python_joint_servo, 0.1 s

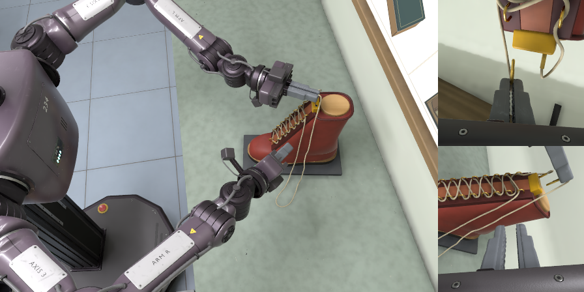R joints 98 43 -114 94 1 1 28, 672 -21 257, 61 73 -31, 49 -4 87, 12. L joints 102 40 -124 89 23 -21 -80, 749 89 326, 89 -46 1, 46 89 0, 3. Torso joints 713. Base. Camera 565 -500 1103, -5 51 -86, 100 -3 -8
right.servo_j([1.708, 0.756, -1.986, 1.644, 0.021, 0.018, 0.482])
right.gripper.move(0.012)
left.servo_j([1.773, 0.698, -2.156, 1.550, 0.403, -0.363, -1.401])
left.gripper.move(0.003)
torso.move(0.713)
base.move(0.000, 0.000, 0.000)

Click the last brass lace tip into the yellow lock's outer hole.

left.servo_j([1.762, 0.697, -2.157, 1.529, 0.411, -0.347, -1.400])
left.gripper.move(0.000)
